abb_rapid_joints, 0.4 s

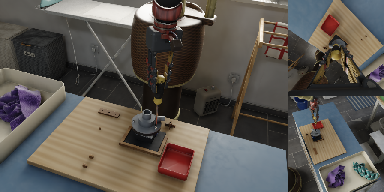R joints -20 19 32 79 -1 50 153, 619 207 293, 0 -1 -100, 73 -68 1, 31. Torso joints 414. Camera 1292 459 759, -74 -33 -59, -44 90 4
MoveAbsJ [-19.6,19.1,31.6,78.9,-0.9,50.2,152.9], vmax, fine, tool0;
g_MoveTo 30.9;
Set_torso [414.0];

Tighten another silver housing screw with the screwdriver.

MoveAbsJ [-19.5,19.1,31.5,79.1,-0.8,49.5,97.7], vmax, fine, tool0;
g_MoveTo 0.0;
